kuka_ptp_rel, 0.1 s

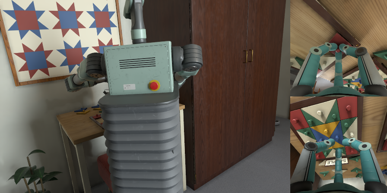R joints 61 -7 -48 73 152 161 76, 524 58 99, 0 0 -100, 0 100 0, 22, tips 0 -19 146, 16 9 146, -16 9 146. L joints 59 51 -68 108 -147 115 38, 454 277 38, -1 0 -100, 92 40 -1, 7, tips 0 10 146, 11 -6 146, -11 -6 146. Torso joints 324. Base. Camera -844 -152 462, 95 16 -26, 15 -99 -9

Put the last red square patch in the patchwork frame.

R: GRIP(22.0)
L: PTP_REL {A1 -0.09, A2 -0.16, A3 -0.03, A4 -0.41, A5 -0.04, A6 -0.22, A7 -0.13}
L: GRIP(0.0)
